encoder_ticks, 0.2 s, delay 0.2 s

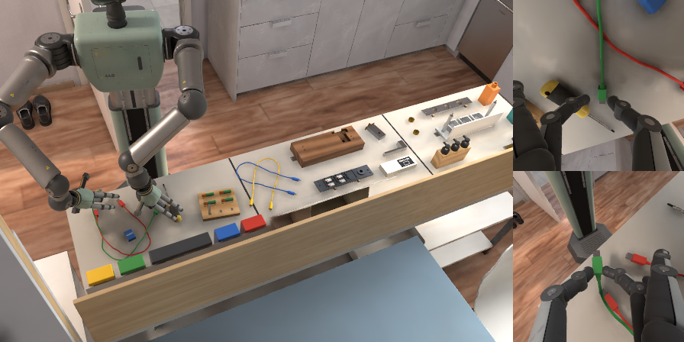R joints 92 32 -127 83 -59 47 80, 429 -170 57, -57 35 -75, 50 87 3, 10, tips 0 -15 144, 23 86 142, 0 12 146, -23 77 145. L joints 94 2 -122 79 -71 12 -138, 510 52 45, -10 17 -98, -56 -82 -9, 25, tips 0 23 145, 23 -102 129, 0 -21 146, -23 -102 129. Torso joints 845. Base. Camera 1575 116 1558, -61 19 -77, 20 98 7
3091,2406,606,2994,1372,2580,2957,10,0,-15,144,23,86,142,0,12,146,-23,77,145,3114,2073,664,2950,1246,2189,483,25,0,23,145,23,-102,129,0,-21,146,-23,-102,129,845,0,0,2048

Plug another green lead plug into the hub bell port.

3091,2407,606,2995,1372,2580,2957,0,0,1,138,23,88,140,0,-12,134,-23,77,145,3104,2068,660,2943,1252,2183,484,25,0,23,145,23,-103,129,0,-21,146,-23,-103,129,845,0,0,2048
